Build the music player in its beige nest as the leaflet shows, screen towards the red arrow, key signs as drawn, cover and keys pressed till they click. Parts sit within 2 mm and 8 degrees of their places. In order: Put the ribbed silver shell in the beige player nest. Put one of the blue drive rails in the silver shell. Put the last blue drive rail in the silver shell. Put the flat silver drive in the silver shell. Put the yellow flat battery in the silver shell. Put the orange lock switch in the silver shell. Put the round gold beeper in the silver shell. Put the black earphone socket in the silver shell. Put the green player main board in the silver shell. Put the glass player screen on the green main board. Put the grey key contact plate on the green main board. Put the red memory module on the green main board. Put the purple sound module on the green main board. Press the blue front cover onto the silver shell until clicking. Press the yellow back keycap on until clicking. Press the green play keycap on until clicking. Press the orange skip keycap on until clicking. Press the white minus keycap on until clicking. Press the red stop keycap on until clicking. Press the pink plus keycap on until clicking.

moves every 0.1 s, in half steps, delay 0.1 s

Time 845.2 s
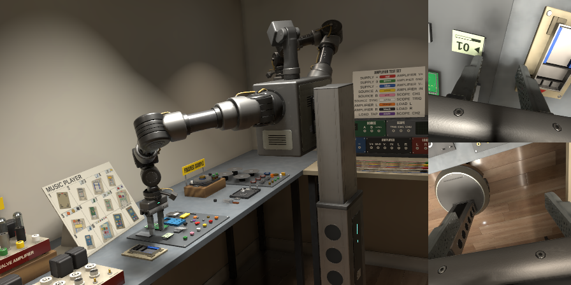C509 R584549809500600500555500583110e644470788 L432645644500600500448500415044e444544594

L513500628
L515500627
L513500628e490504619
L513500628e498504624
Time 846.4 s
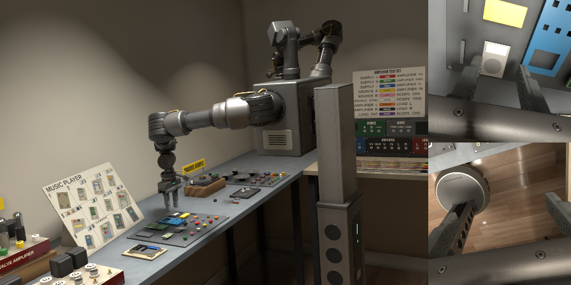C509 R584550809500600500555500583110e644470788 L439646711500600499448500415044e445549658

hold
hold
hold
L500510500
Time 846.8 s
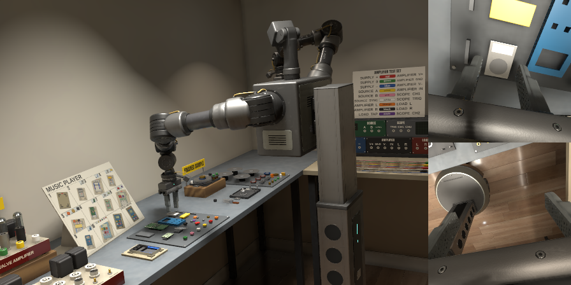C509 R584549809500600500555500583110e644470788 L439648712500600500448500415044e445550659

L499518498
L499524498
L499520498
L500516500
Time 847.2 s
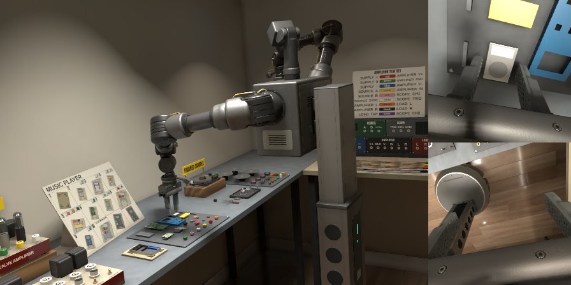C509 R584550809500600500555500583110e644470788 L439651712500600500448500415044e446552659

L500510500
hold
hold
L500500500500500500490
hold
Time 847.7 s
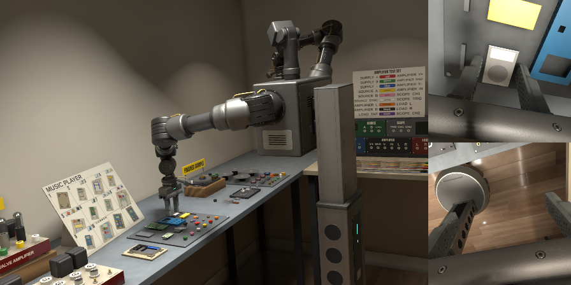C509 R584550809500600500555500583110e644470788 L439653712500600500448500415044e446554660

hold
hold
L500498500500498500497
hold
hold
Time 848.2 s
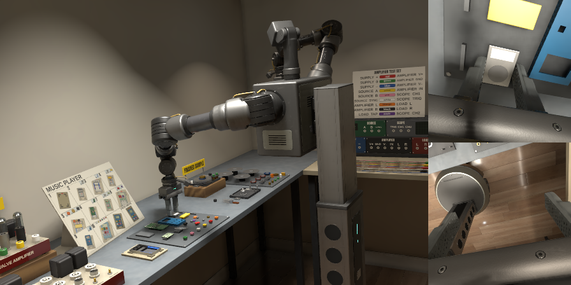C509 R584550809500600500555500583110e644470788 L439653712500600500448500415035e446554660

L500500500
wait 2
L500490500
L501480497
L498468487
L496464469
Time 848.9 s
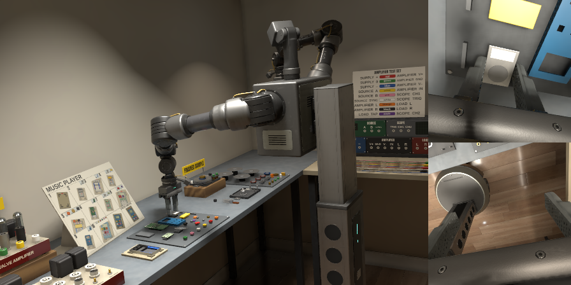C509 R584550809500600500555500583110e644470788 L439651712500600500448500414035e446552659

L494470440
L490484413e475478408
L486494385e476482391
L483498370e481486373
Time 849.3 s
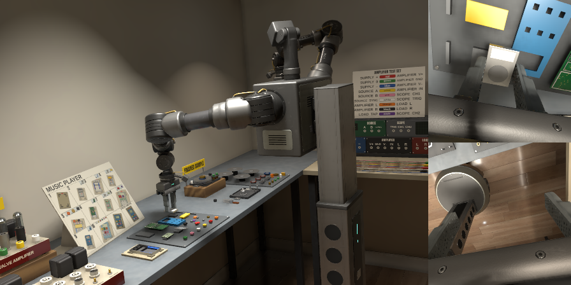C509 R584550809500600500555500583110e644470788 L438646702500600500448500414035e442548648

L484500364e489490371
L485502361e498492370
L484498364e506486371
L484500364e514488376
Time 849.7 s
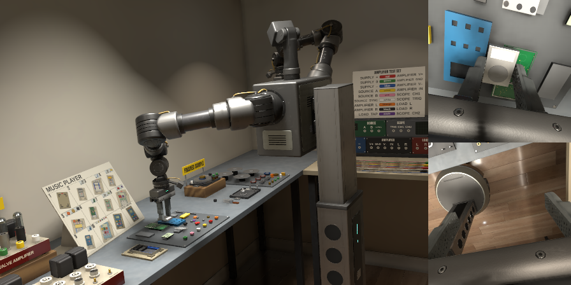C509 R584549809500600500555500583110e644470788 L434645676500600500448500414035e439546623

L484500364e522490377
L483498362e530490379
L484500360500500500500e539492381
L485502366e544494389
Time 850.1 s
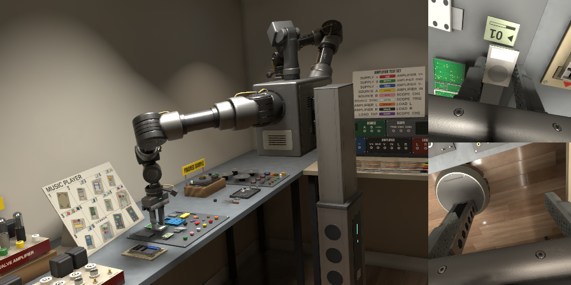C509 R584549809500600500555500583110e644470788 L431645649500600500448500414035e442544599

L485508376e542494407
L487514393
L491518422
L495520446
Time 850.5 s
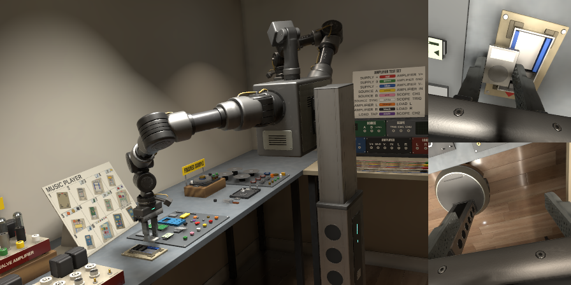C509 R584550809500600500555500583110e644471788 L427647624500600500448500415035e450543580

L497516473
L498510489
hold
hold
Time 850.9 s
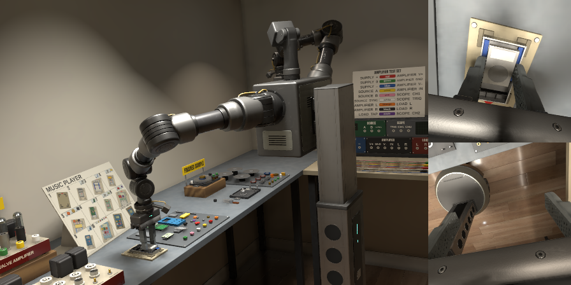C509 R584549809500600500555500583110e644470788 L426650617500600500448500415035e453544575

hold
L500502500
L503506501
L503508501
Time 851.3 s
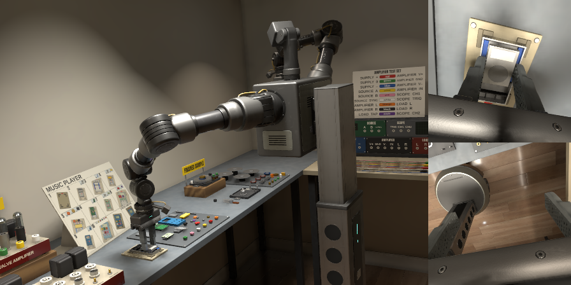C509 R584549809500600500555500583110e644470788 L427651617500600500448500414035e452544576

L501508502
hold
L500502500
hold
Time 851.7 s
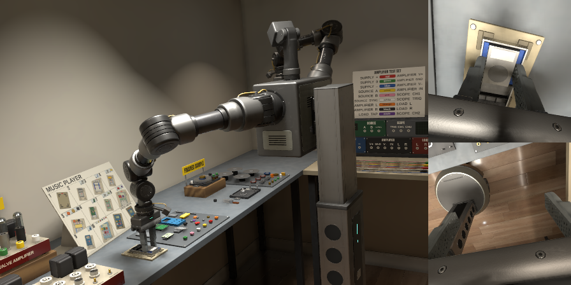C509 R584550809500600500555500583110e644470788 L427652617500600500448500414035e452545576

hold
hold
L500500500500500500504
hold
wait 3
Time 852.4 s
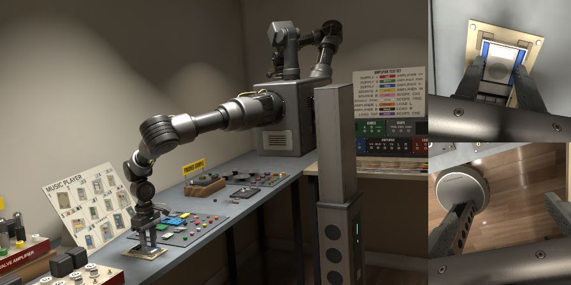C509 R584550809500600500555500583110e644470788 L427652617500600500448500414039e452545576

hold
L500490500
L501480502500502500500
L503468512500512500500
L508466526500522500493
L516474554500536500500
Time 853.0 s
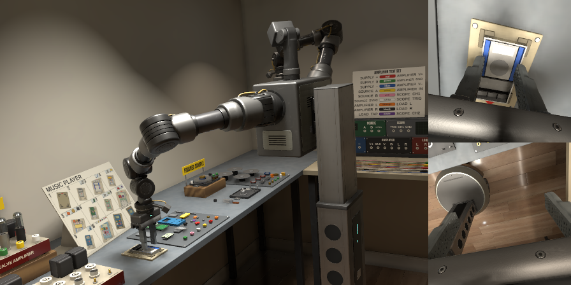C509 R584549809500600500555500583110e644470788 L427649618500600500446500416039e453544575

L524488580500548500500
L529498605500554500500e458498578
L534502619500556500500e455500595
L535500625500556500500e457502605
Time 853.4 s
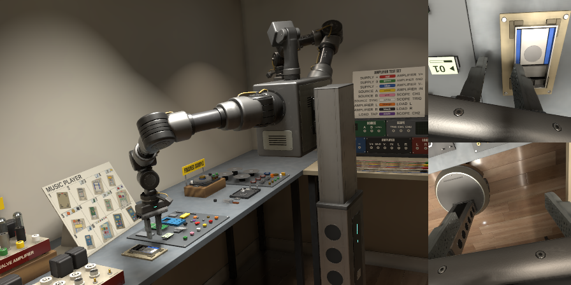C509 R584549809500600500555500583110e644470788 L431645632500600500424500435032e448543584

L538500626500556500500e462504609
L537500624500554500500e468502618
L537500624500554500500
L535498625500556500500
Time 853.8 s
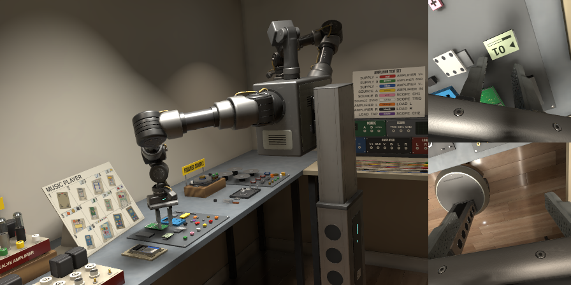C509 R584550809500600500555500583110e644470788 L439646656500600500405500468032e441543605

L537500624500556500500
L535498625500554500500e498500624
L537498624502554499500e506498628
L532498613500554500500
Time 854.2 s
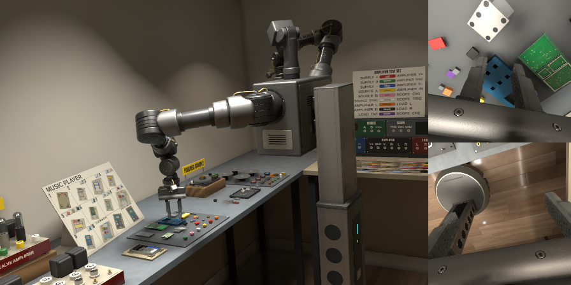C509 R584550809500600500555500583110e644470788 L446646681500600500400500505032e439544630

L528500597500554500500
L520506571500548500500
L515512548502540499500
L507514524502526499500
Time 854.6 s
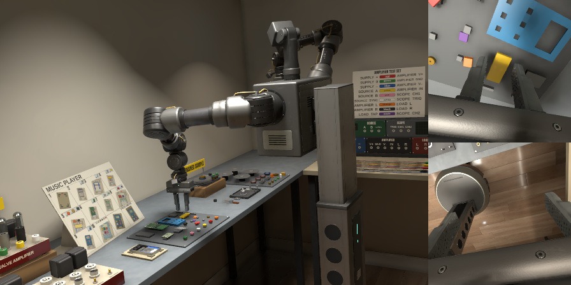C509 R584550809500600500555500583110e644470788 L452646700500600500409500540032e442544650

L504508509500514500500
L501504502
hold
hold
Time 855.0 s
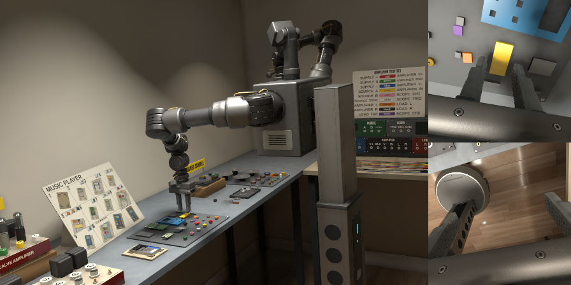C509 R584549809500600500555500583110e644470788 L453648704500600500414500552032e443545654

hold
hold
L499508498
L499518498
L499524498
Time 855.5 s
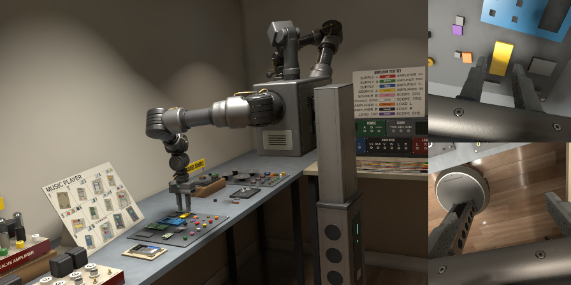C509 R584550809500600500555500583110e644470788 L453648704500600500414500552032e443545654

L498520501
L500514500
L500510500
hold
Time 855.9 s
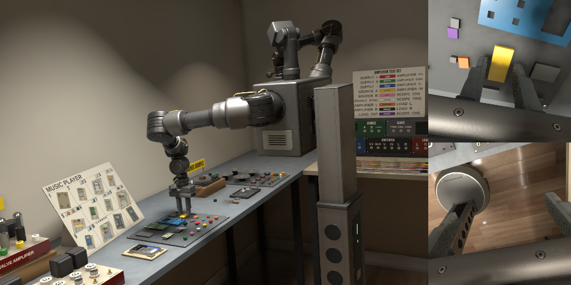C509 R584550809500600500555500583110e644470788 L453652704500600500414500552032e443548655

hold
hold
L500500500500500500489
hold
hold
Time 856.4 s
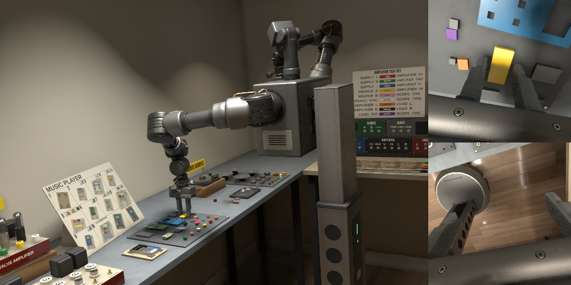C509 R584550809500600500555500583110e644470788 L453653704500600500414500552032e443549655

hold
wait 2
L499490498
L498478497
L495468489e493468483
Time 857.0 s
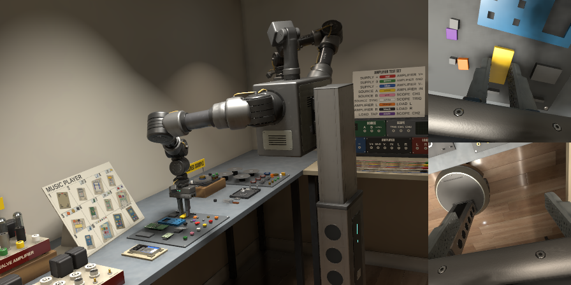C509 R584550809500600500555500583110e644470788 L453652704500600500414500552023e443548655

L491464475
L480472448
L469484424
L458494401
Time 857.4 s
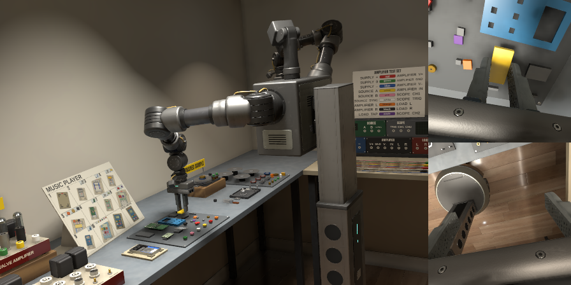C509 R584550809500600500555500583110e644470788 L451646699500600500414500552023e441543649

L452498388
L452500383e493484387
L453500382e499482390
L453500385e506494386
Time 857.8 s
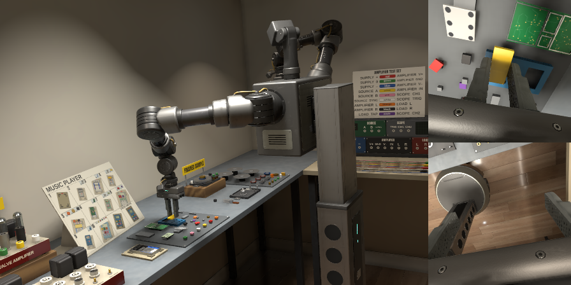C509 R584549809500600500555500583110e644470788 L442645678500600500414500552023e438541629

Re499504496 L452500381e513510379
L450500382e520506386
L449498380
L450504382
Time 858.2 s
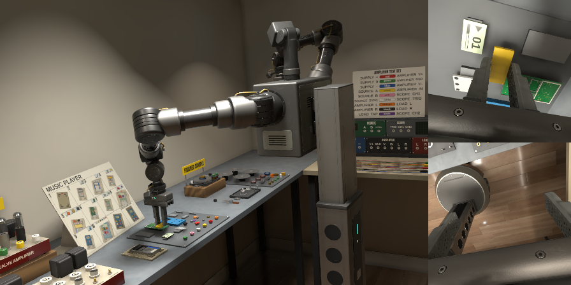C509 R584549809500600500555500583110e644470788 L432645656500600500414500552023e440541606

L454502387e533510409
L456506394e530512425
L461514406
L471520431
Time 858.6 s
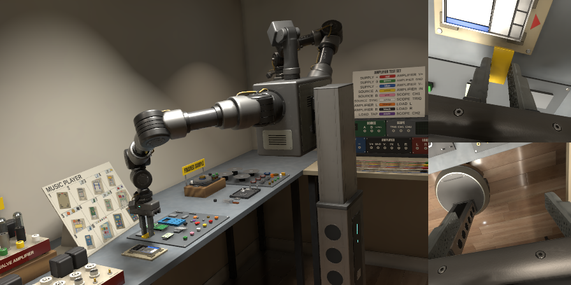C509 R584550809500600500555500583110e644470788 L422646633500600500414500552023e446542589

L481522453
L490516478
L496508493
L500502500
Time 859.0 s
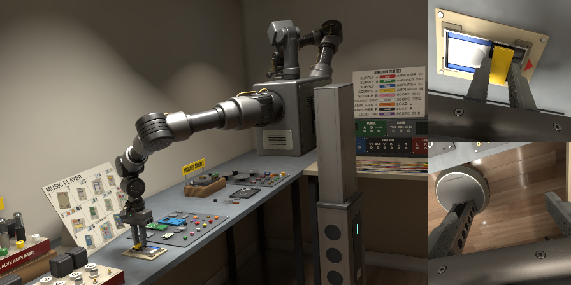C509 R584549809500600500555500583110e644470788 L418650622500600500414501552023e448543584

L500500500
hold
hold
L500504500
L501508502
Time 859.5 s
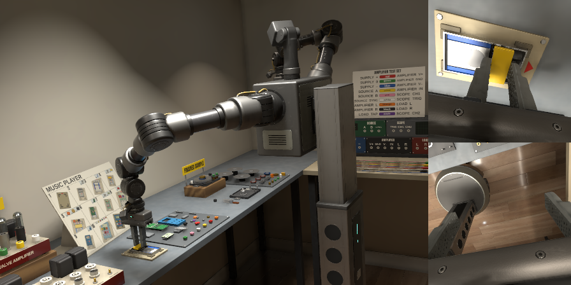C509 R584549809500600500555500583110e644470788 L418650622500600500414500552023e448544584

L501510502
L500510500
hold
L502506499
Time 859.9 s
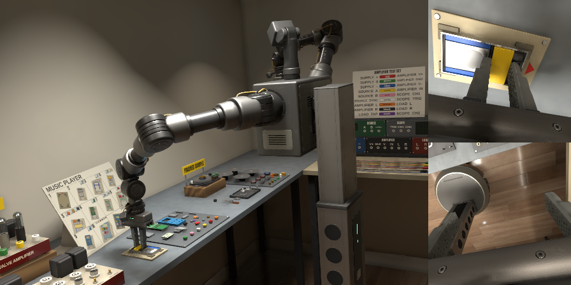C509 R584550809500600500555500583110e644470788 L418652622500600500414500552023e447545585

hold
hold
hold
hold
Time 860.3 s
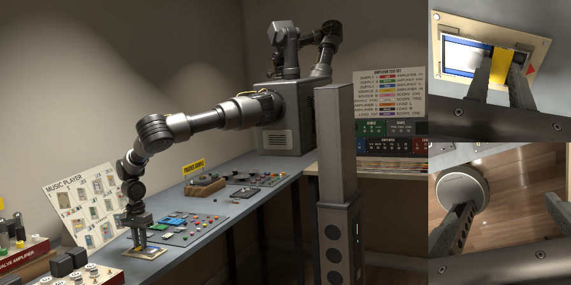C509 R584550809500600500555500583110e644470788 L418652622500600500414500552023e448545585

L500502500500500500505
hold
hold
hold
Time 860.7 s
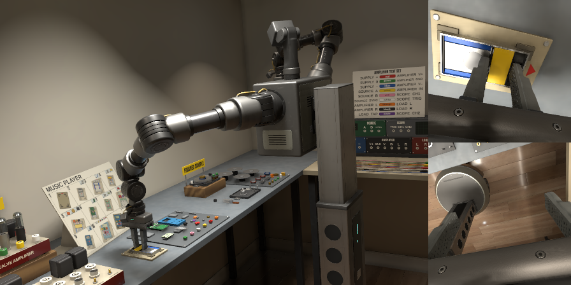C509 R584550809500600500555500583110e644470788 L418653622500600500414500552028e447545585

hold
hold
L500496500
L500492500500500500472
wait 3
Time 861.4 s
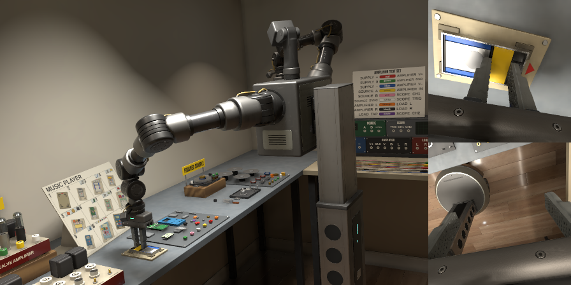C509 R584549809500600500555500583110e644470788 L418652622500600500414500552022e448545585

hold
L500502500
L500506500
L500510500
L500512500
hold
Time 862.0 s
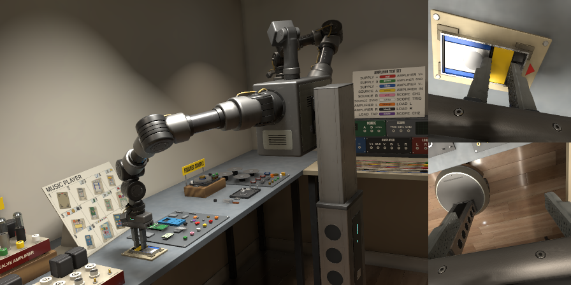C509 R584549809500600500555500583110e644470788 L418653622500600500414500552022e447545585

hold
L499504498
L499502498
hold
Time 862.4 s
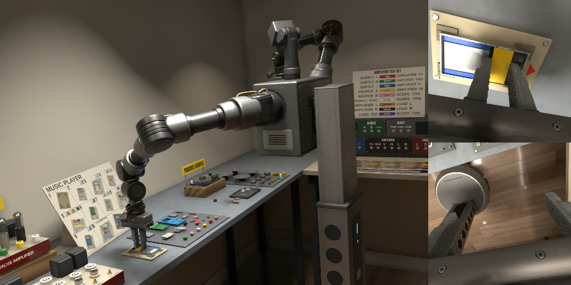C509 R584550809500600500555500583110e644470788 L418653622500600500414500552022e447545585

hold
L501492497
L500482500500502500500
L505468511501510502500
L514464524500520500510
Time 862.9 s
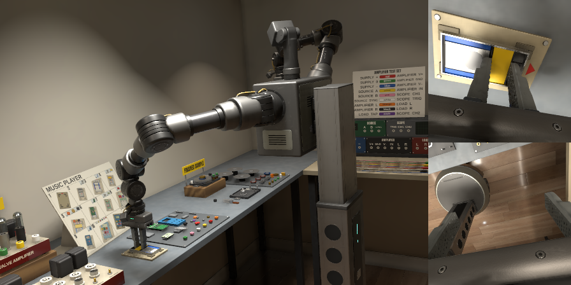C509 R584550809500600500555500583110e644470788 L418651622500600500415500552022e448545584

L529470548500534500521
L541482573500544500500e481488537
L554492596500548500500e474488558
L558498606499548498500
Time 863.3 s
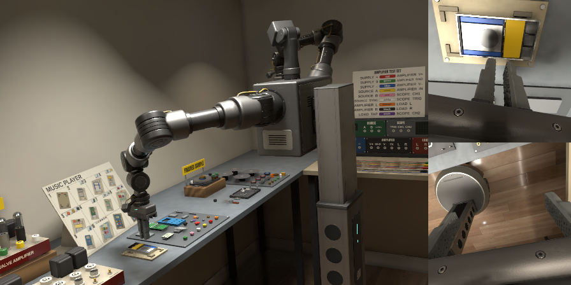C509 R584549809500600500555500583110e644470788 L423646631500600500427499568019e447542587

L562500612500550500500
L565502613500550500500
L566500614500548500500
L565498613500548500500e479502610
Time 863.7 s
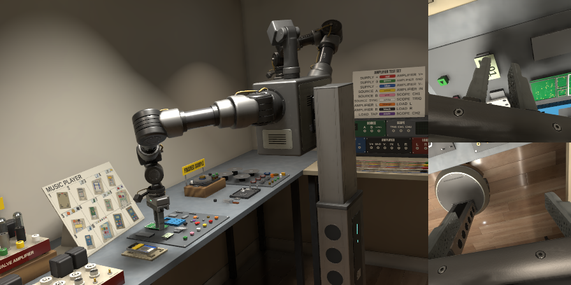C509 R584550809500600500555500583110e644470788 L435646652499600500454500589024e441541602

L562498612502548499500e485500615
L562498612502550499500
L564500611500550500500
L565502608500548500500
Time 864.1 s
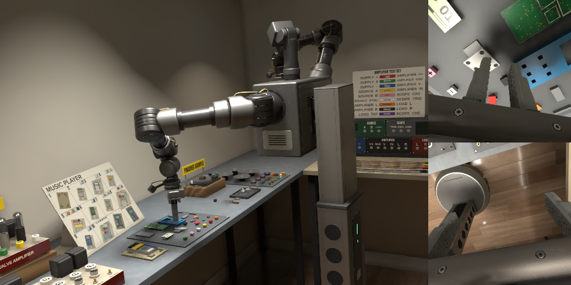C509 R584550809500600500555500583110e644470788 L448645674500600500486500599024e438542625

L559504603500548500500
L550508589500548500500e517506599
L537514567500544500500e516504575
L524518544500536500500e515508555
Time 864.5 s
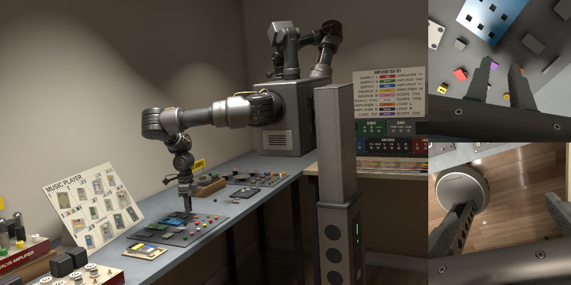C509 R584549809500600500555500583110e644470788 L460646694500600500519500598024e441544647

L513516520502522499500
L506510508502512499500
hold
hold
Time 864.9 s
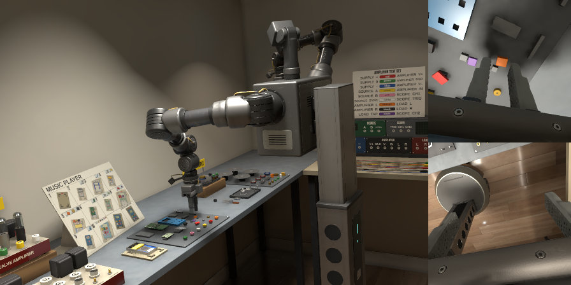C509 R584550809500600500555500583110e644470788 L463649700500600500536500593024e443545654

hold
L512498526500504500500
L521496546500508500500
L520498542
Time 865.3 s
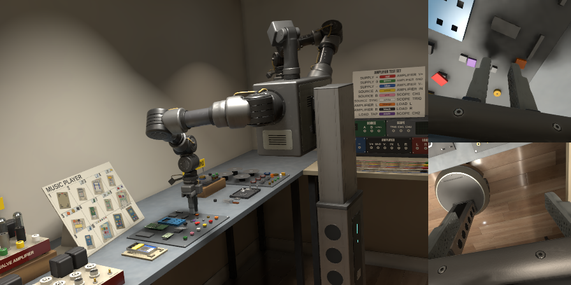C509 R584549809500600500555500583110e644470788 L464649701500600500537500593024e443545655

L512502521500504500500
hold
hold
hold
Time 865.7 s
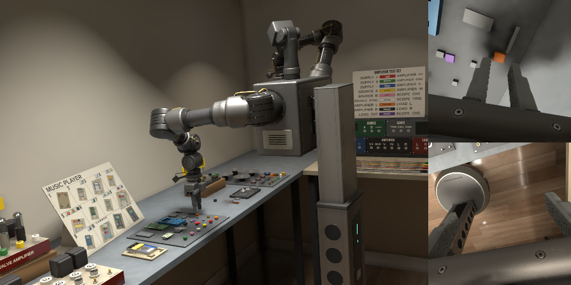C509 R584550809500600500555500583110e644470788 L467649707500600500541500591024e445546661

hold
hold
L500510500
L499518498
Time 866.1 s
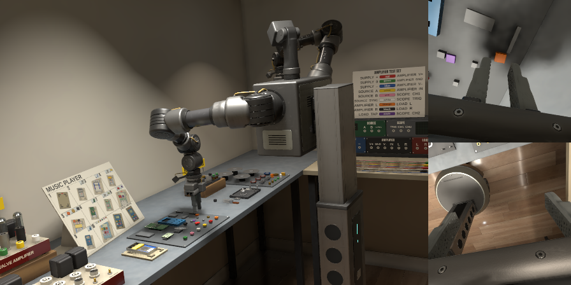C509 R584550809500600500555500583110e644470788 L467649707500600500541500591024e445546661

L499522498
L498520501
L498514501
L500510500
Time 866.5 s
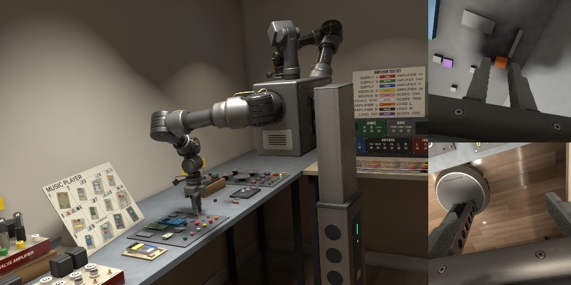C509 R584549809500600500555500583110e644470788 L466653707500600500541500591024e446549661

hold
hold
hold
L500500500500500500489
